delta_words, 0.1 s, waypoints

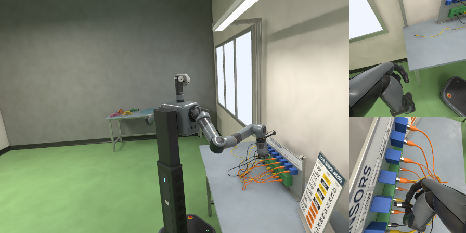R 608 679 1485, 37 76 54, -31 65 -70, 1, tips 16 33 108, 25 56 110, 6 45 63, -14 43 56. L 46 654 2260, -21 91 -36, -92 -31 -24, 13, tips 18 -26 108, 26 -67 108, 6 -44 75, -13 -41 67. Base. Camera 849, -2 22 98, 100 9 0

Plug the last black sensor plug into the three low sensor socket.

R right 7 tipaway 0 open 1t502507497i500493496m500500500r500500500 L right 0 open 1t500500500i500500500m500501499r500501499 B500500500
